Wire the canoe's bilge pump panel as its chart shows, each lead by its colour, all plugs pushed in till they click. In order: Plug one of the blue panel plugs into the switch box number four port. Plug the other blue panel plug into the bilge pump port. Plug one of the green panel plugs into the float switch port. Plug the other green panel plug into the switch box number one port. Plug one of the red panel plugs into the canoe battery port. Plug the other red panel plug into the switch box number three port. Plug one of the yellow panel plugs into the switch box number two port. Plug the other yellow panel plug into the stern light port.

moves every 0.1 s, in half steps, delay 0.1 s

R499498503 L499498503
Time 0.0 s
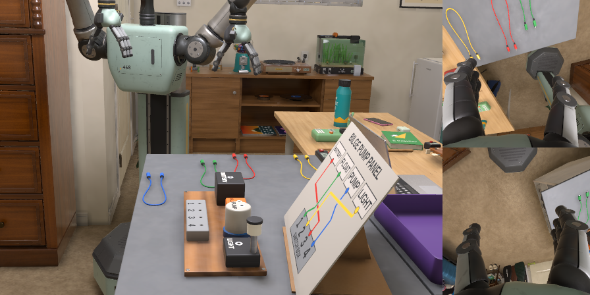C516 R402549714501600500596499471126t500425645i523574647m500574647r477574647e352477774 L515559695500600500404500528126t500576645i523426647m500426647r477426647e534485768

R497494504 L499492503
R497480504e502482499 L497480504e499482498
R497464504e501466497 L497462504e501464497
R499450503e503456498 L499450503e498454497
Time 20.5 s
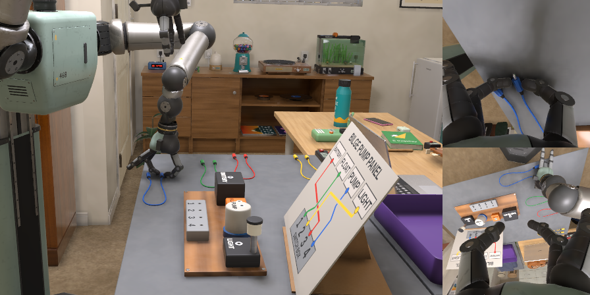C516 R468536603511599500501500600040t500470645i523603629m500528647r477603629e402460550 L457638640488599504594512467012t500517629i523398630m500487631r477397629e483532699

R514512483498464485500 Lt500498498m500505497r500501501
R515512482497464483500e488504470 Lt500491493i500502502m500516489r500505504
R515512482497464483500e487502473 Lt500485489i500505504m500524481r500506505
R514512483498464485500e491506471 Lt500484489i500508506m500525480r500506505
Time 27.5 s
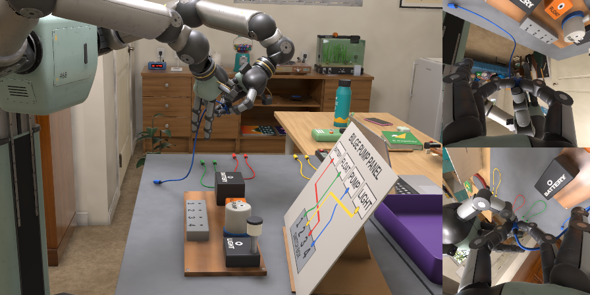C516 R504570583534571562438566458006t500485645i523592638m500509647r477592638e411500507 L506574587438567459555500417005t500514628i523422645m500490630r477422645e478511661

Ri500493504r500493504
Ri500493504r500493504
hold
hold
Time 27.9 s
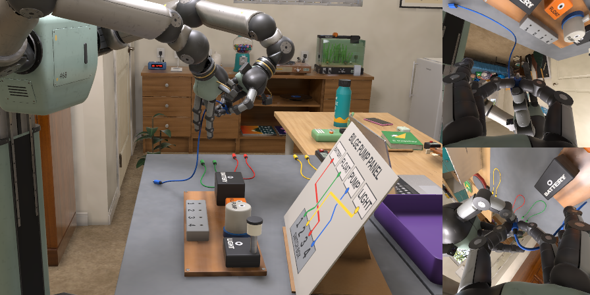C516 R504570583534571562438566458007t500484645i523582643m500509647r477583643e411500507 L506574587438567459555500417005t500514628i523422645m500490630r477422645e478511661

hold
Ri500499500r500498501
hold
hold
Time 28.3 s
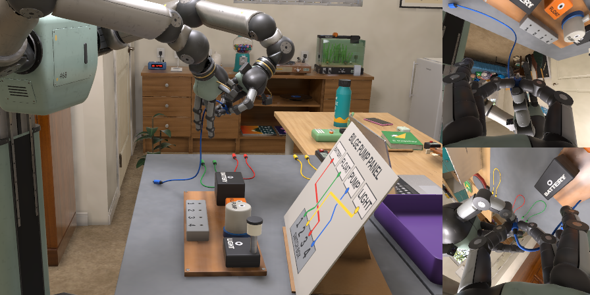C516 R504570583534571562438566458007t500484645i523580645m500509647r477581644e411500507 L506574587438567459555500417005t500514628i523422645m500490630r477422645e478511661

Ri500498501
Lt500487492m500523481
Lt500495497m500510494
Lt500501500m500501500
Lm500499500
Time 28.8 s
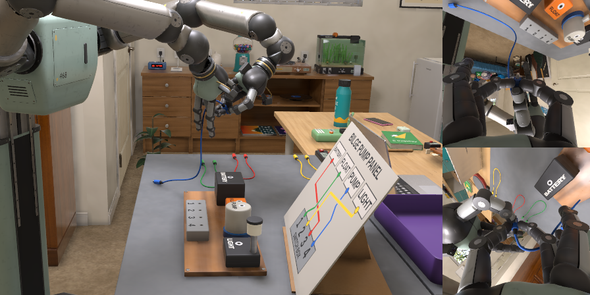C516 R504570583534571562437566458007t500484645i523578645m500509647r477580644e411500507 L506574587438567459555500417006t500514628i523422645m500490630r477422645e478511661

Lt500501500
L498498505m500499500
L502496508t500503500m500498500
L512494514t500507500i500493497m500492500r500493496
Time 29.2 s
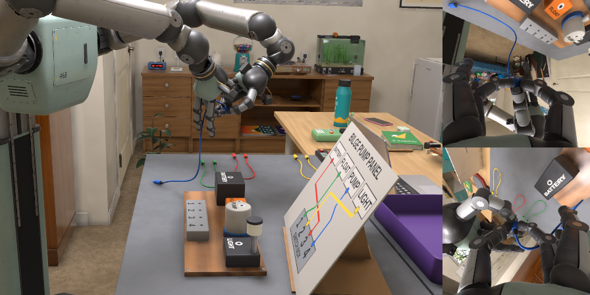C516 R504570583534571562438566458007t500485645i523578645m500509647r477580644e411500507 L506573587438567459555500417009t500516629i523422645m500489631r477422645e478511661

R498498501 L523490521502498499500t500511501i500486492m500490500r500486492
R497502495501502502500 L529492534503494498500t500507500i500482489r500486492
R495508487500506504500 L531498547506490499500t500502500i500485489m500496500r500487491
R492518473497514511500 L525508557512482500500i500489492r500488492
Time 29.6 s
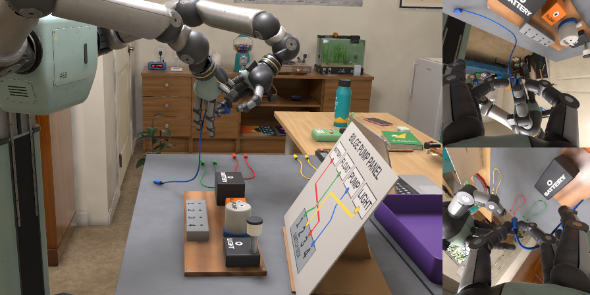C516 R504571582534571562436566459007t500485645i523578645m500509647r477580644e410501506 L512572593440568458558501419027t500524629i523406636m500479631r477409638e478510663

R489526460497520515500 L518516561515476498500i500494495r500491493
R486532451497524520500 L512526562519472496500i500496497r500494495
R484540443498528524500e495520487 L505530562521468497500
R485542437496530525500e497522486 L498534558522468499500i500499499
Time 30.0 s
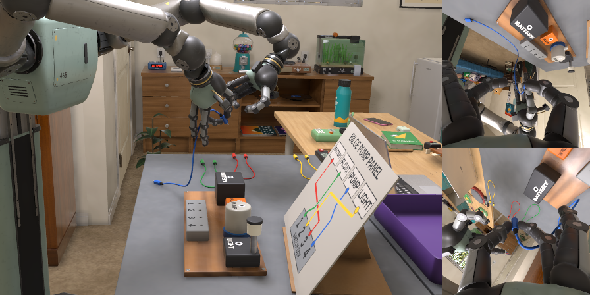C516 R502577573533576555423556470007t500485645i523578645m500509647r477580644e408503503 L516577605449574456572509432027t500523629i523398630m500479631r477399630e480509676

R486542439496530525500e500516491 L494534554522470499500r500499499
R485540437498530524500e500510496 L488532548524468498500
R484540438498530524500e503510496 L484532541524468498500i500498498e499516567
R484540438496530525500e506522494 L477530533521468497500e497514559
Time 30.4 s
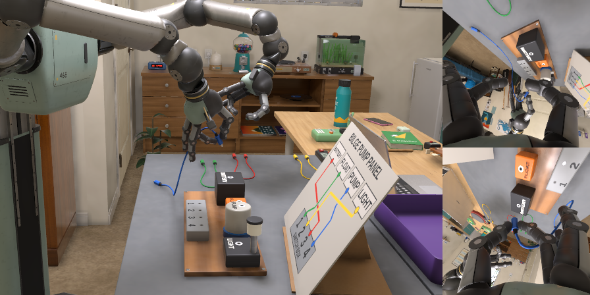C516 R499586560531582548410542486007t500485645i523578645m500509647r477580644e406505501 L516584615459581458585517450027t500523629i523399631m500479631r477398629e481512689

R484542438496530525500e511528496 L471532526521468497500
R485542437496530525500 L466534517522468499500
R486540439498528524500 L461532508522468499500
R485542437498530524500 L453532501522468499500
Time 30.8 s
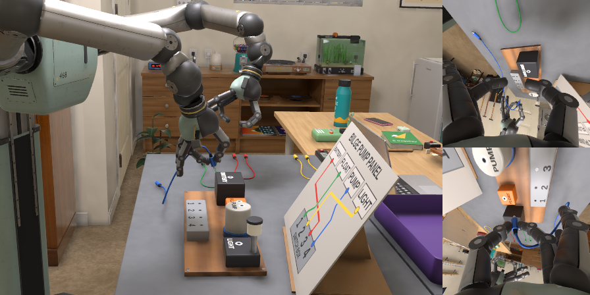C516 R495596545523589539403521509007t500485645i523578645m500509647r477580645e407510499 L510592621471589464595522479027t500523629i523399631m500479631r477398629e480517704

R486542439495528524500e521526504 L447532495522468499500
R488542447497526523500e524530505 L439532486521468497500
R490546458498522517500t500517492m500473485r500499500 L435532479521468497500
R491544468498514513500t500515493m500476487 L430534473522468499500
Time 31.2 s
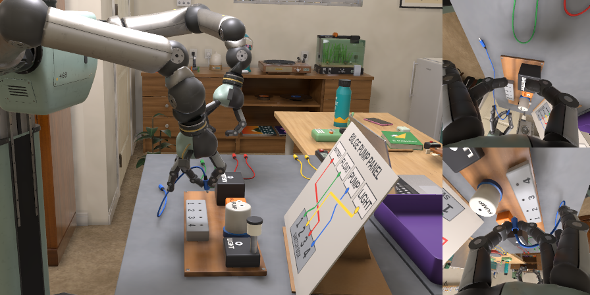C516 R493605533516593534404506527007t500485645i523578645m500509647r477580645e409514499 L500599620480594472598522503027t500523629i523399631m500479631r477398629e480519705

R494538481498508508500r500499500 L425534469522470499500
R498530492r500499500 L422534463521470500500e510496437
R497522499 L421534462521468500500e507484423
L433536467518472499500e506498425
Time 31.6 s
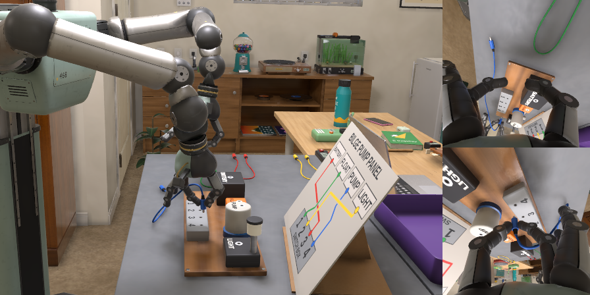C516 R492614528512594533406500534007t500485645i523578645m500509647r477578645e412519500 L485607613486598484594518529027t500523629i523399631m500479631r477398629e482520696

R497500502 L444540474513480499500e506516437
L462544485509486500500
L480540493504492500500
L492532498
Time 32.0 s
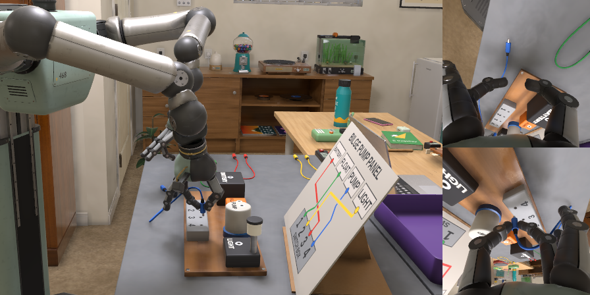C516 R492615528512594532406500534007t500485645i523578645m500509647r477578645e412519500 L473617607490599494588512547027t500523629i523399631m500479631r477398629e484523681

L496520500
hold
L499502503
R499498503500502500500
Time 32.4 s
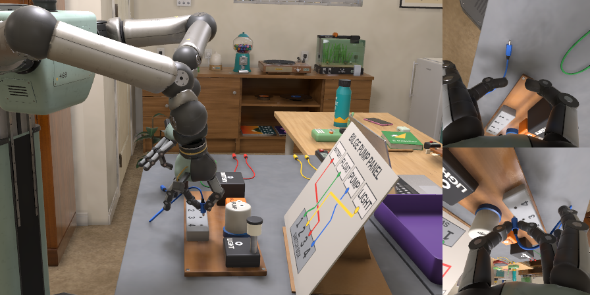C516 R492615528512594532406500534007t500485645i523578645m500509647r477578645e412519500 L472621607489599494587512547027t500523629i523399631m500479631r477398629e484525681

hold
hold
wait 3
L499496503
hold
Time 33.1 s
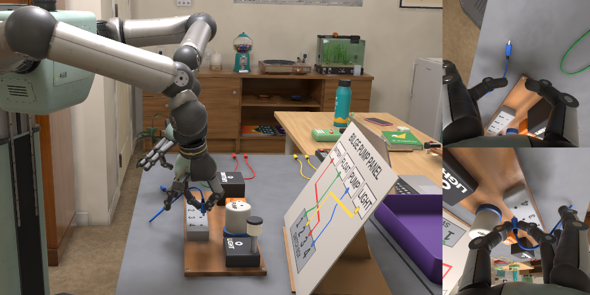C516 R492615528512594532406500534007t500485645i523578645m500509647r477578645e412519500 L472621607489599494587512547027t500523629i523399631m500479631r477398629e484525681

hold
hold
R497500502
R496504500501500502500
R496508500502500503500
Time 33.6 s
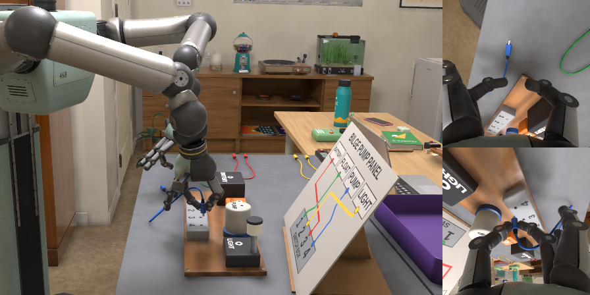C516 R492616528512594532406500534007t500485645i523578645m500509647r477578645e412519500 L472620607489599494587512547027t500523629i523399631m500479631r477398629e484525681

R498508501500500504500
R498508501500500504500
R496508500500500504500
R496510500502500503500
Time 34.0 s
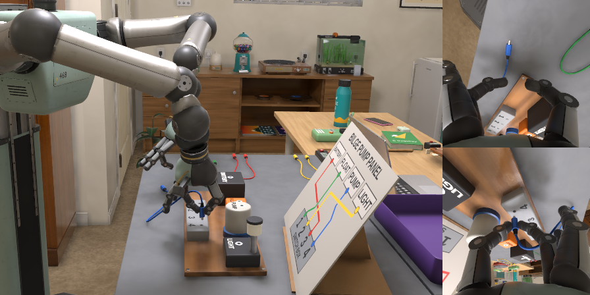C516 R491618528509594533406496534007t500485645i523578645m500509647r477578645e414520501 L472620607489599494587512547027t500523629i523399631m500479631r477398629e484525681

R498510501
R498510501
R499508503
R499508503
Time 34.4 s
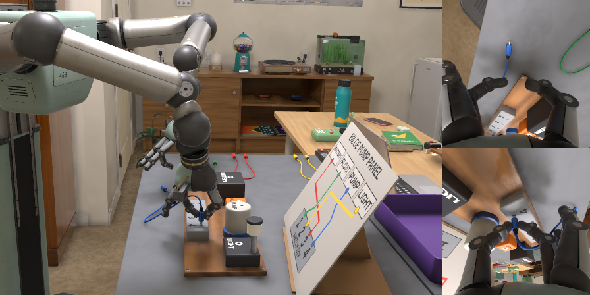C516 R491621527507594534406495534007t500485645i523578645m500509647r477578645e415522501 L472620607489599494587512547027t500523629i523399631m500479631r477398629e484525681

R499508503
R497512502t500516493m500473486
R497514502t500519491m500469482
R497516502t500522489m500465478
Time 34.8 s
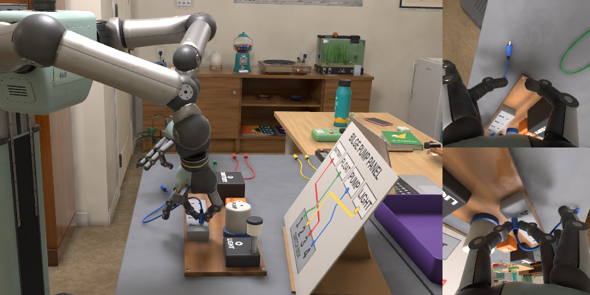C516 R491622528508594534406495534006t500485644i523578645m500509647r477578645e415523501 L472620607489599494587512547027t500523629i523399631m500479631r477398629e484525681

R498518501t500525487m500461474
R498518501t500527485m500458469
R497520502t500530483m500455465
R497518502
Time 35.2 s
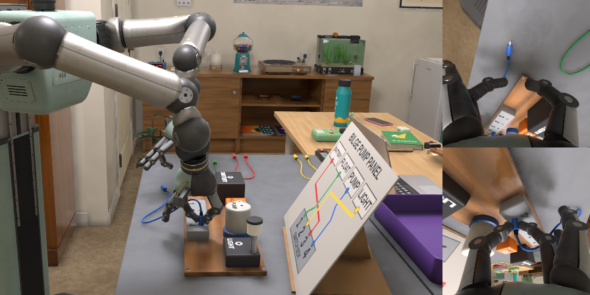C516 R491623527508594534406495534005t500486644i523578645m500509647r477578645e416524502 L472620607489599494587512547027t500523629i523399631m500479631r477398629e484525681

R497518502
R497522502
R498500501500500500500
hold
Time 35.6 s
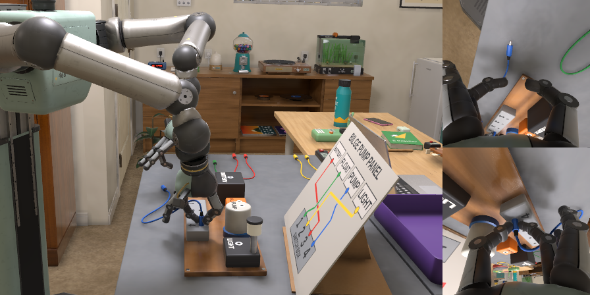C516 R491623527508594534406496534005t500486644i523578645m500509646r477578645e416524501 L472620607489599494587512547027t500523629i523399631m500479631r477398629e484525681

hold
hold
hold
hold
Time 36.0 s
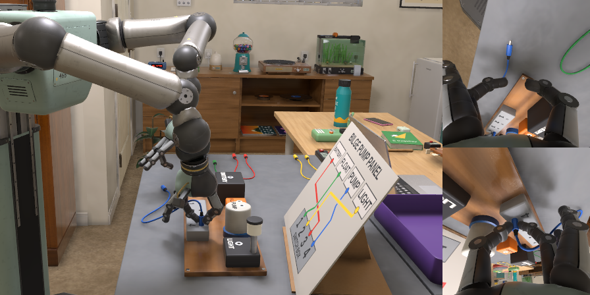C516 R491623527508593535406495534005t500486644i523578645m500509646r477578645e415524501 L472620607489599494587512547027t500523629i523399631m500479631r477398629e484525681

R497500502498500501500
hold
R497498504
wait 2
Rt500525487i500498500m500461474r500498501 L490504506500502500500
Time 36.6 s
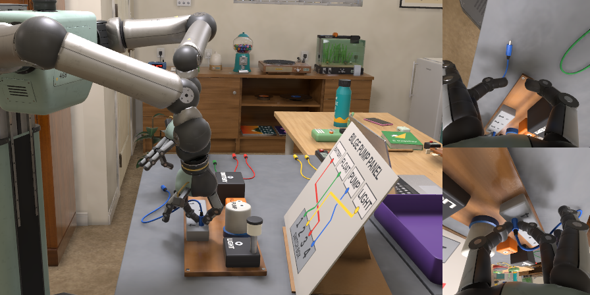C516 R491623527507594534406495534005t500486644i523578645m500509646r477578645e416524501 L472620607489599494587512547027t500523629i523399631m500479631r477398629e484525681

Rt500526486i500499500m500460472 L481510511500504500500
Rt500528484m500457468r500499501 L472520516503508501500
Rt500530483i500501500m500455465 L465526520503510501500
R497500502 L461534520503510501500
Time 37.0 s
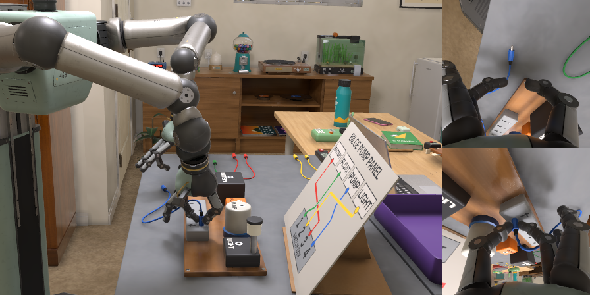C516 R491623527507594534406495534005t500486644i523576646m500509646r477577645e415524501 L469623609489599495589512544027t500523629i523399631m500479631r477398629e484526681

L462538519503508501500
L473534513501506502500
L484528509500504500500
L493520504
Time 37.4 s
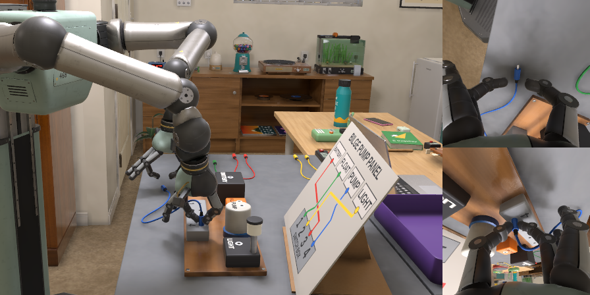C516 R491623527508594534406495534005t500486644i523577646m500509646r477577646e415524501 L462631612488599498591512539027t500523629i523399631m500479631r477398629e484531680

L497512502
L498506501
hold
hold
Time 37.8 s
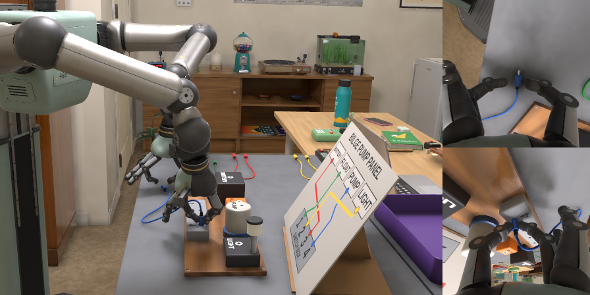C516 R491623527508594534406495534005t500486644i523577646m500509646r477577646e415524501 L461634612488599498592512538027t500523629i523399631m500479631r477398629e484533680

L499498503
hold
L499502503
L497506504501500502500
L497510504
L499510503
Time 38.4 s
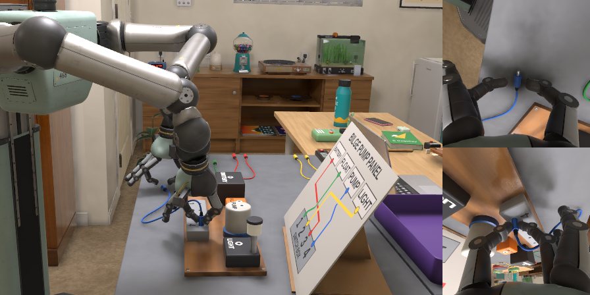C516 R491623527508594534406495534005t500486644i523577646m500509646r477577646e415524501 L461635613488599498592512538027t500523629i523399631m500479631r477398629e484534680

L498510501
L498510501
L499508503
L499508503
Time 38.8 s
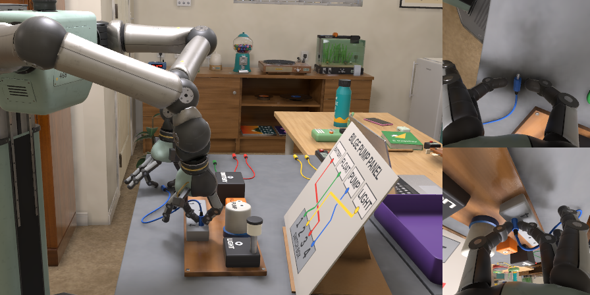C516 R491623527508594534406495534005t500486644i523577646m500509646r477577646e415524501 L461637613487599498592513538027t500523629i523399631m500479631r477398629e484536679

L498508501
R499498503 L498498501
hold
Lt500500501
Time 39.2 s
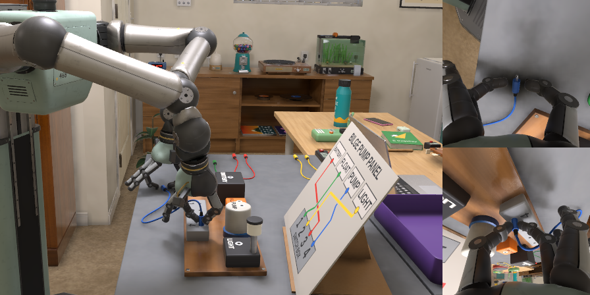C516 R491623527507594534406495534005t500486644i523577646m500509646r477577646e416524501 L461638613487599498592512538026t500523628i523399631m500479631r477398629e484536679

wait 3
Rt500529483i500501499m500456466r500501499 Lt500498500i500498498m500502500
Rt500520489i500507496m500468478r500507496 Lt500495500m500505500
Rt500501498i500516491m500495495r500514492
Rt500486501i500517490m500516500r500519489 Lt500496500m500505500
Rt500484501i500514491m500520500r500517489 Lt500497500m500505500
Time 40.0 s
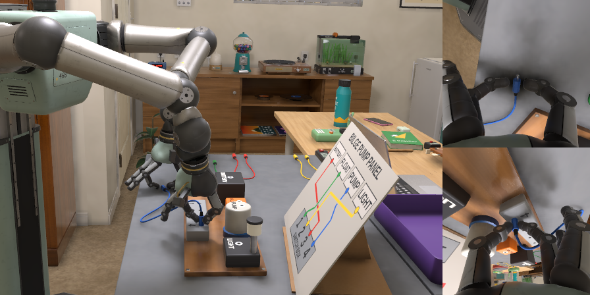C516 R491623527507594534406495534008t500484644i523587640m500510646r477587640e416524502 L461638613487599498592512538018t500519629i523400631m500483631r477398629e484536679

Rt500484501i500511492m500520501r500512491 Lt500497500m500505500
Rt500492501i500508494m500509501 Lt500497500m500505500
Rt500498500i500505496 Lt500496500m500505500
Rm500499500 Lt500496500m500505500
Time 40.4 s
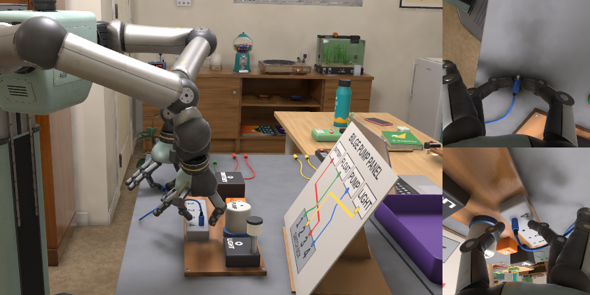C516 R491623528507594534406495534041t500470645i523600631m500529646r477601630e416524502 L461638613487599498592513538011t500516629i523400632m500488631r477398629e484536679

Rt500501500i500501499 Lt500497498i500498498m500506497r500501501
Lt500491493i500501500m500517488r500503503
Lt500484488i500503503m500525479r500505504
Lt500483487i500505504m500526478r500506505
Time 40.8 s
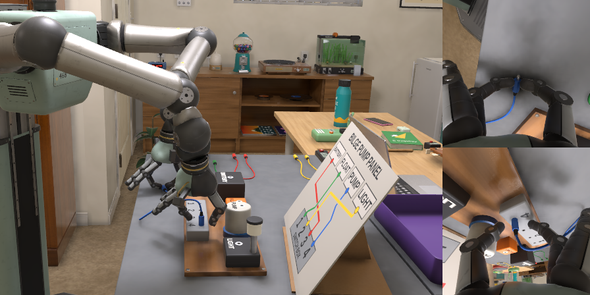C516 R491623527508594534406495534041t500470645i523602629m500528647r477602630e416524501 L461638613487599498592513538006t500515629i523401633m500490630r477399630e484536679

Lt500482488i500505504m500528478r500506505
L498496501i500505504r500506505
L498490501i500505503r500507505
R497494502 L498480501499502498500m500528477r500507504
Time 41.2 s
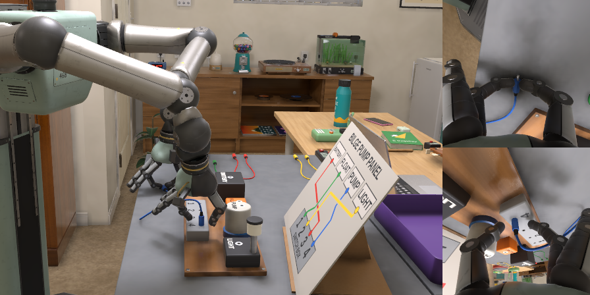C516 R491623527508594534406495534040t500470645i523603629m500528646r477602630e416524501 L461638613487599498592513538005t500513628i523407637m500491630r477405636e484536679

R497488502 L498470501497502499500i500503502r500507504
R496476497 L501458497494506501500i500506503r500507504
R495466496 L505452493489510504500r500507504
R493450499501494497500 L510450485481514504500i500504502r500507504
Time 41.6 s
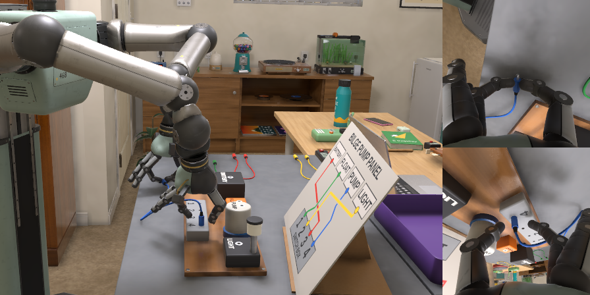C516 R491621527508594534406495534040t500470645i523603629m500528646r477602630e415522501 L461632612487599496593513536005t500514628i523412641m500491631r477414641e484533681

R490438506500488496500 L513452481477518504500i500505502r500506503
R488438516499484494500 L515454478473522506500
R490444524501482493500 L516458475472522507500
R491448528501480493500 L518458474472522507500i500503501m500528476
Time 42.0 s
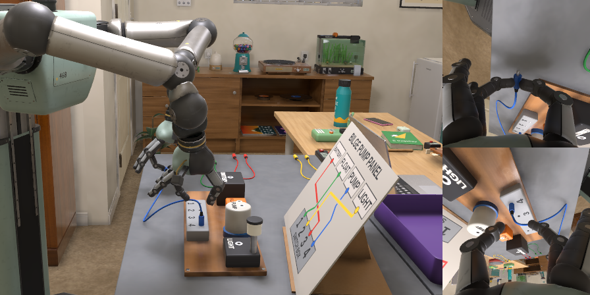C516 R489608529508593535403499526040t500470645i523603629m500528646r477602630e410515500 L464620606481596480596522518005t500514628i523420644m500491631r477421645e484529692

R490446531502478492500 L517458472471524505500
R489446534502476492500 L515458473471524505500e496498530
R488446536501476490500 L515458473469522506500e495500528
R489448538501476490500 L518458474469522506500
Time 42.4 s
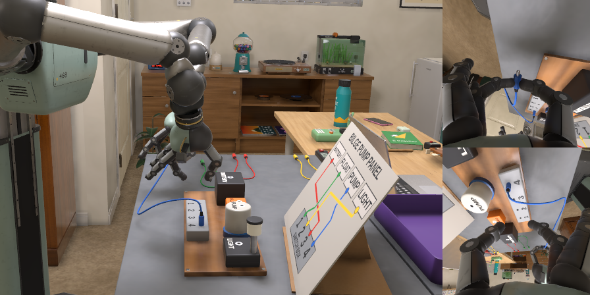C516 R487597535508592537401505509040t500470645i523603629m500528646r477602630e407510500 L468611600472589464596528495005t500514628i523422645m500491631r477422645e483529699

R491446537500476491500 L518460474472524507500
R491448537500476491500e500470512 L515460473472524507500
R489446538501474490500e498468513 L515460473471524505500
R488448536502474492500 L515460473471522505500
